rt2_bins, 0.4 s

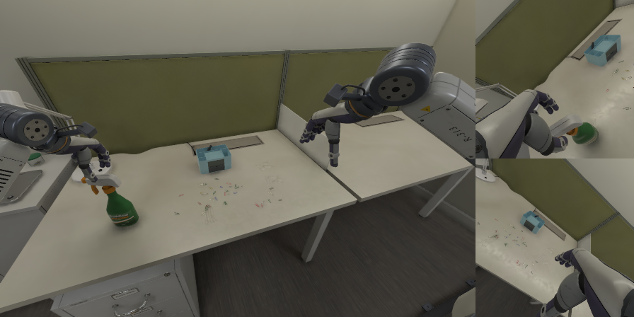R 450 -350 1086, 0 0 -100, 100 0 0, 96, tips 15 -12 123, 21 106 124, 4 106 125, -13 107 122, -28 104 102. L 668 238 996, 0 0 -100, -98 18 0, 52, tips 15 -13 125, 24 -80 125, 6 -81 125, -10 -40 66, -22 -39 60. Base. Head -18 35. Camera 134 -28 1337, 78 -25 -57, -31 -95 0

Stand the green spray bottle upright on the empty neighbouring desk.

0 128 128 128 128 128 128 0 128 128 128 128 128 128 128 128 128 128 128 128 128 128 128 128 128 107 128 128 128 206 128 119 128 128 138 128 128 139 128 128 128 128 128 128 128 128 128 128 128 128
